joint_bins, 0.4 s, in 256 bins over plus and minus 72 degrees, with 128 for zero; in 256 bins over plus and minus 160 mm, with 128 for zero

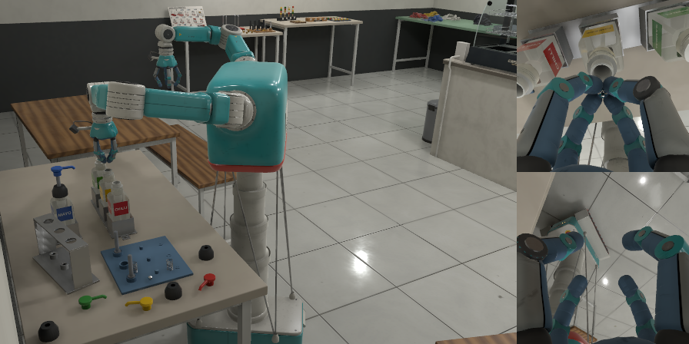R joints 84 94 -69 108 -72 94 13, 399 -423 297, -1 0 -100, -93 -36 1, 49, tips 0 -31 123, 31 0 123, 0 31 123, -31 0 123. L joints 93 64 -86 109 -79 80 38, 441 237 208, 0 1 -100, 92 -40 -1, 7, tips 0 10 122, 10 0 123, 0 -11 123, -10 0 122. Torso joints 442. Base. Camera -155 1731 825, 7 -92 -39, -100 -8 2

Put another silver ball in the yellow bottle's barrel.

128 128 128 128 128 128 128 99 128 128 128 128 128 128 128 128 128 128 128 128 125 127 127 128 124 125 129 0 128 128 128 128 128 128 128 128 128 128 128 128 128 128 128 128
